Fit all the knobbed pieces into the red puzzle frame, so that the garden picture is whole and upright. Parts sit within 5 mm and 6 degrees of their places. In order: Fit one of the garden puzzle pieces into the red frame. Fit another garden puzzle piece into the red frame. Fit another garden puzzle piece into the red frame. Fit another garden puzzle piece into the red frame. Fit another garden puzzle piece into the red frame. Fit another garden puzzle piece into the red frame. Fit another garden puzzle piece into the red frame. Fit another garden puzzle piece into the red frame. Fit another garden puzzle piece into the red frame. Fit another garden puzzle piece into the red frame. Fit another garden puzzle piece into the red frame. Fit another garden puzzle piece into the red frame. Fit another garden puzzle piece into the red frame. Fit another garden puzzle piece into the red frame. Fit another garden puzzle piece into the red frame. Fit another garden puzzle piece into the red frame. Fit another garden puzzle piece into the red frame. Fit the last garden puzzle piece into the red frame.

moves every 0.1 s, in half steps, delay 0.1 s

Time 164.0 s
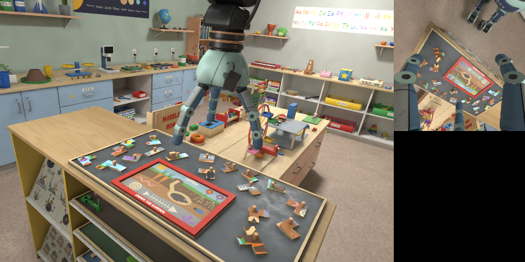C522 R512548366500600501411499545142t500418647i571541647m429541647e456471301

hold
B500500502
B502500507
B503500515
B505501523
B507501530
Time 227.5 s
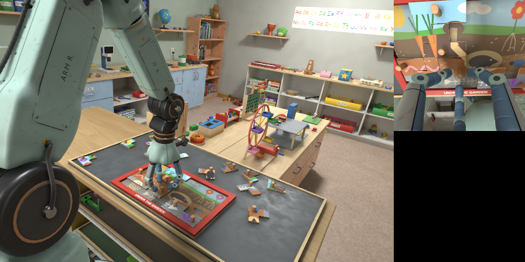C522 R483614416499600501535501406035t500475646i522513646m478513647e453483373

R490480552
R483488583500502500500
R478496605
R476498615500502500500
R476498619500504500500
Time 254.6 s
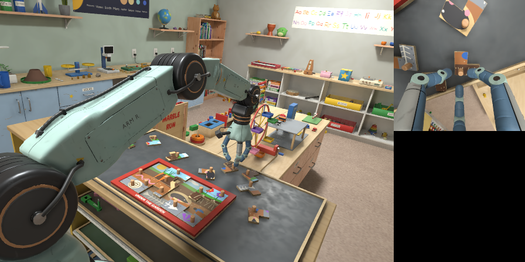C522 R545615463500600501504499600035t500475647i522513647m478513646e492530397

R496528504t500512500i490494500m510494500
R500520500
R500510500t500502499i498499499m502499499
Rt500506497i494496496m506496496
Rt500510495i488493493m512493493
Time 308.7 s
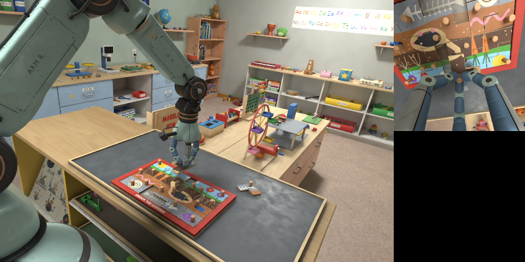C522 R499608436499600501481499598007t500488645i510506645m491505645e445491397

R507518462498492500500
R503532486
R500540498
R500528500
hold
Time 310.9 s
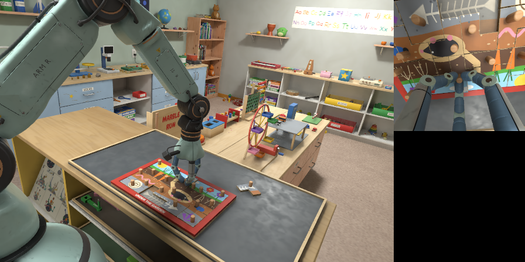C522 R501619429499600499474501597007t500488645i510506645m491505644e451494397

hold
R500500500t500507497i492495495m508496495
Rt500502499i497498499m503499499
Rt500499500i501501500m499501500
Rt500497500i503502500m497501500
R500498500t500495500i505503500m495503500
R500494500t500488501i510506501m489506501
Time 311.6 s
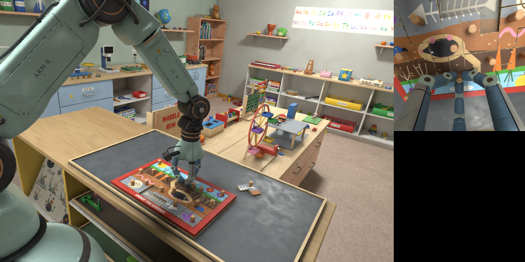C522 R501619429499600499474501597012t500486645i512507645m489506645e451494397

R500478500
R504464500t500493501
R516462503500506500500m497502501
R534472503500516500500
R566484506500528500500
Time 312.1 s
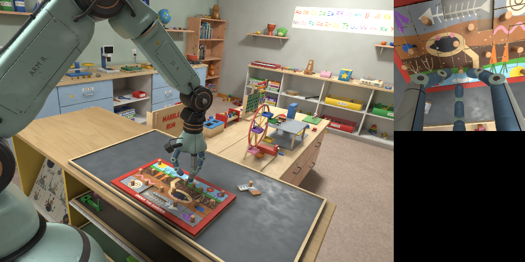C522 R504612429499600499478501597034t500475647i521512646m479512646e449492395

R594494509500540500500
R610498512500548500500
R612502510502548498500
R616502510502550498500
R614500512500550498500
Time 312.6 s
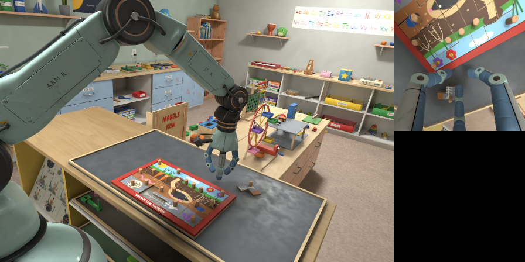C522 R531610432499600500518501598034t500475647i522513646m478512646e464503395

R606502512500546498500
R596502510502540496500
R568506507502530496500
R540512505502518498500
R518522503500508498500
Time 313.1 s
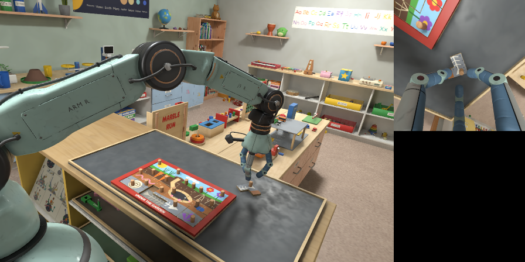C522 R555611435499600500552500585034t500475647i522513646m478512646e481525395

R506526502
R500518502
R500506500
hold
hold
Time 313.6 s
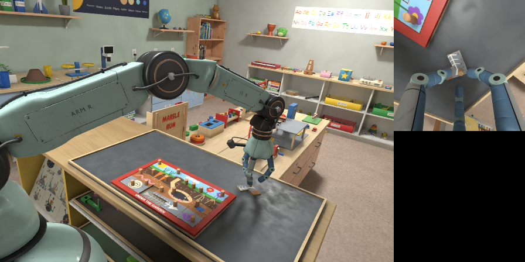C522 R556616435500600500554500584034t500475647i522513646m478512646e483529396

hold
R500514504t500512500i491495500m510494500
R498526506502498500500
R498526506t500512500i490494500m511494500
R500518502i496497500m505497500
Ri496498500m504498500
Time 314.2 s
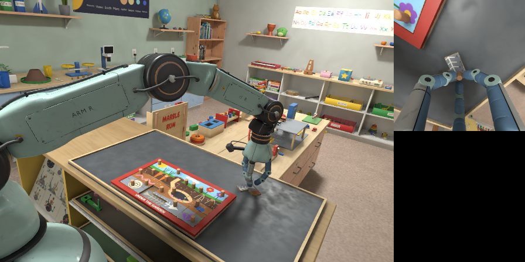C522 R556620436500600501553499585014t500486647i514508646m487507647e483531396

R500504500t500503499i497498499m504498498
Rt500508496i490495495m510494494
Rt500512493i485492490m515492490
R500500500t500510494i487492492m513493492
R500496500t500510495i487492492m513493492
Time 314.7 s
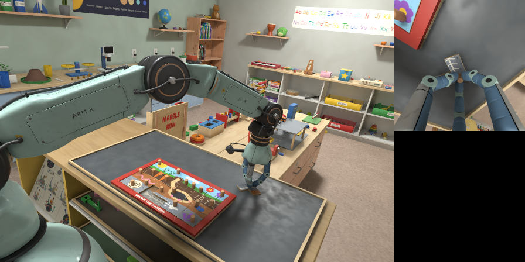C522 R556621436500600501553499585007t500490646i511507646m490505646e483532396

R500482500t500510494i486492491m514492491
R500468500t500511494
R500456500
R498450498
R482458493500488500500
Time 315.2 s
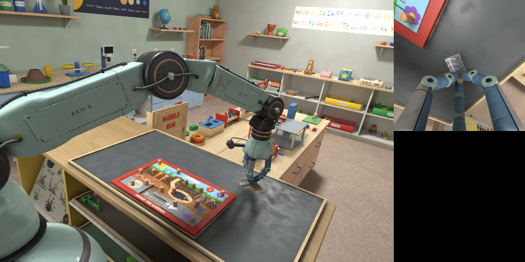C522 R556615436500600501553499585006t500490646i511506646m491505646e482529396

R462472491500472500500
R430484485500450500500
R403494478498430500500
R387496472498418500500
R379498469500412500500
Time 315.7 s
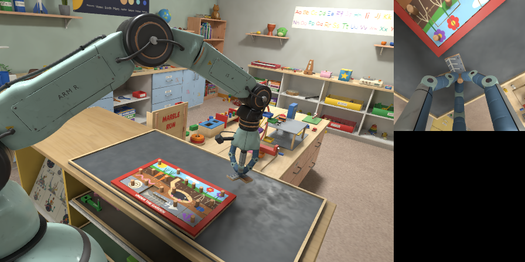C522 R542608432500600501519499598006t500490646i511506646m491505646e471510394

R375500469500410502500
R375500469498410502500
R379500471498412502500
R377500471498410502500
R379500469498412502500
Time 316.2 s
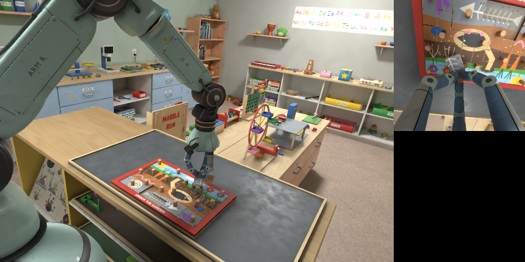C522 R508608424501600501440499580006t500490646i511506646m491505646e450490390

R381500470500412502500
R385500472500414502500
R399502476500426500500i486491491m515493491
R425510483498446502500
R456520490498468502500
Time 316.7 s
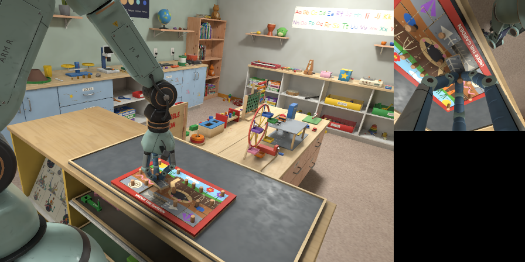C522 R477608416501600501401501513006t500490646i511506646m491505646e430479385

R482534497500484502500
R496540498
R500528500
R500510500
hold
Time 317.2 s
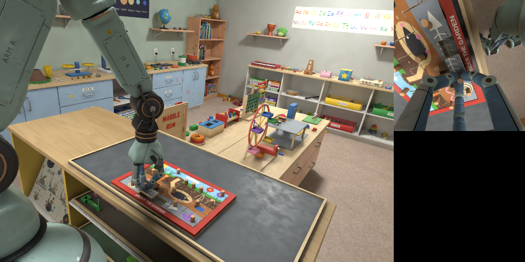C522 R471616414500600501400500498006t500490646i511506646m491505646e431481388

hold
hold
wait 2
R502500498
R504502496500498500500
R504504496500496500500
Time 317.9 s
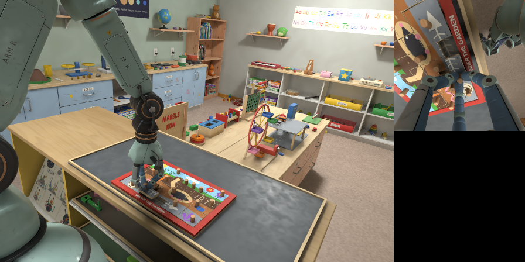C522 R471616414500600501400500498006t500490646i511506646m491505646e431481388

R502504498
R500506500
R500510500
R500512500
R500510500
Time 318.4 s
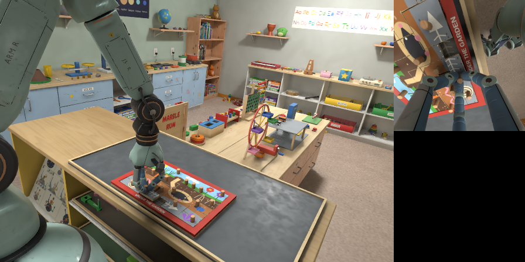C522 R472617414500600501400500496006t500490646i511506646m491505646e432481389

R498510500
hold
R500502500
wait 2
Rt500508496i490493494m510495494
R500500500t500502499i497498499m503499499
Rt500499500i501501500m499501500
Rt500497500i503502500m497502500
R500500500t500494500i504503500m495503500
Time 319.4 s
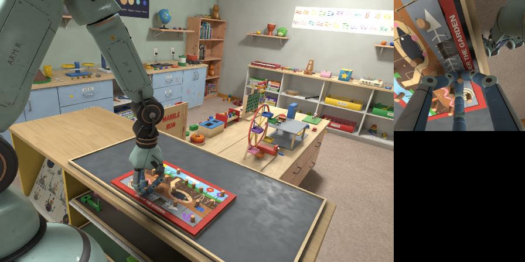C522 R472619414500600501400500496009t500489646i512507646m490506646e433482390

R500496500t500486500i512507500m488507500
R500482500i509505501
R500466500t500492501i506503501m493504501
R500444498
R500426498
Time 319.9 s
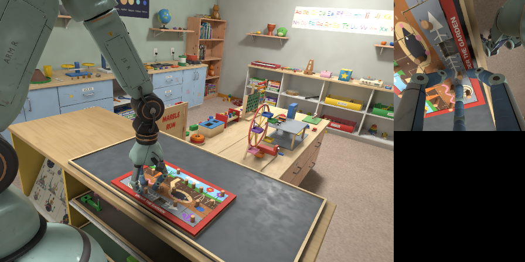C522 R472615414500600501400500496034t500475646i522513646m479512646e431480387

R500412498
R498410498498500500500
R498420498
R500428500
R500444500
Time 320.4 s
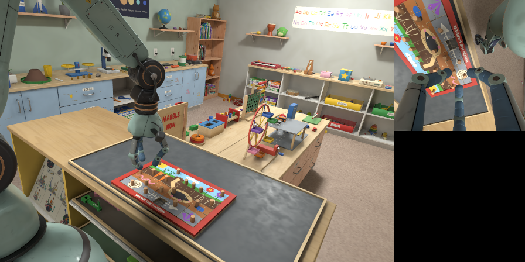C522 R471593413500600501400500496035t500475647i522513647m478512647e418473375

R500466498
R500484500
hold
hold
hold
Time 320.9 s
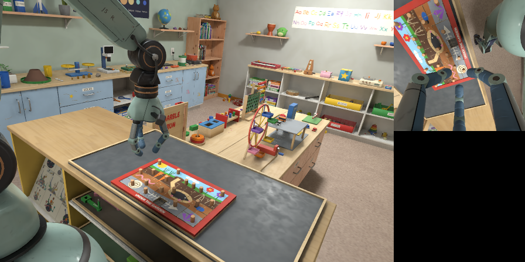C522 R471584413500600500400500496035t500475647i522513647m478512647e414472371

hold
hold
hold
hold
hold
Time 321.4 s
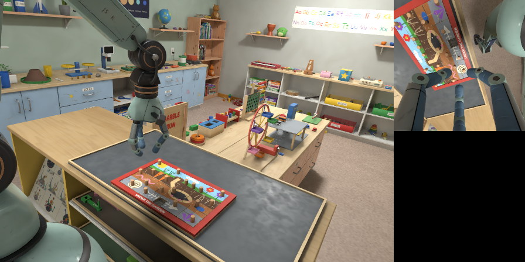C522 R471584413500600500400500496035t500475647i522513647m478512647e414472371

hold
hold
hold
hold
hold
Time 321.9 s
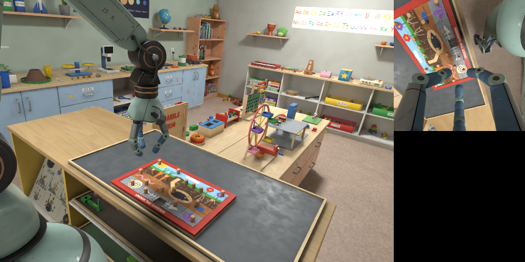C522 R471584413500600500400500496035t500475647i522513647m478512647e414472371

done
